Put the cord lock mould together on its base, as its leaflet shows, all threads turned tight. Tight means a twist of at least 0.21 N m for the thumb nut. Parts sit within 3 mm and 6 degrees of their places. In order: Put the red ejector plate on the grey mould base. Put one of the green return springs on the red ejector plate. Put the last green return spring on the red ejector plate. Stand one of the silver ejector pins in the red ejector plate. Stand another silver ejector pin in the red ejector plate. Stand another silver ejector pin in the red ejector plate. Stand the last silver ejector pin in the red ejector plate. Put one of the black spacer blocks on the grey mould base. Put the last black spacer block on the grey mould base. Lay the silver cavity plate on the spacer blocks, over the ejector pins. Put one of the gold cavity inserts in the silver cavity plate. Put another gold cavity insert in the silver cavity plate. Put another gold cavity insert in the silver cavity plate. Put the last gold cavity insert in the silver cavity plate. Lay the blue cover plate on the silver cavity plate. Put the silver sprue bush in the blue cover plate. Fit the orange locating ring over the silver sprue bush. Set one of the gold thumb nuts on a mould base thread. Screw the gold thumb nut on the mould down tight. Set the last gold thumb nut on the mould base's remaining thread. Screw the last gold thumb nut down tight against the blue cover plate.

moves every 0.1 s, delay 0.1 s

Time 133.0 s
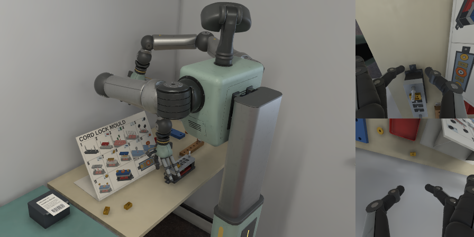C526 R453678673477597505469498405045t500468645i523603629m500530646r477600631e543595668 L496731584501600498439503580043t500531645i523398629m500470647r477398629e440620563

R500541499500501501500 L462506459500516500500e469496452
R501543499 L463505460500516500500e470509439
R501544498 L462506458500516500500e474513431
R501544498 L461506459500516500500e480512427
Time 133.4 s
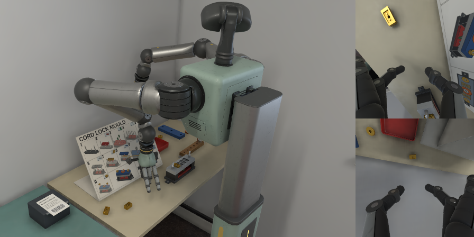C526 R453699673476597506466497406045t500468645i523603629m500530646r477600631e541606668 L476734565501600498463503593043t500531645i523398629m500470647r477398629e424621534

R501543499 L462505460500516500500e487511425
R502543500 L462506459500516500500e493503429
R502543499 L463506460500516501500e500501434
R502544499 L462505460500517501500e504496437
